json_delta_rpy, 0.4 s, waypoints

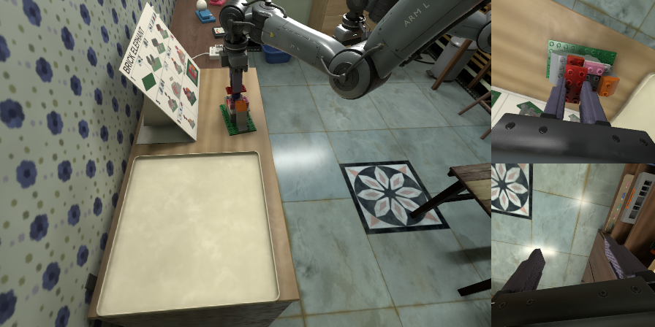R 463 7 127, 0 0 -100, 0 100 0, 94. L 491 412 126, 0 0 -100, -98 19 0, 25. Base. Camera -139 708 609, 54 -29 -79, -45 -89 3

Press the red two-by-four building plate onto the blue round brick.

{"left": {"position": {"x": 0.2, "y": -0.1, "z": -6.5}, "grip": 0.00}, "base": {"forward": 0.1, "left": -0.2, "turn_left": 0.0}}
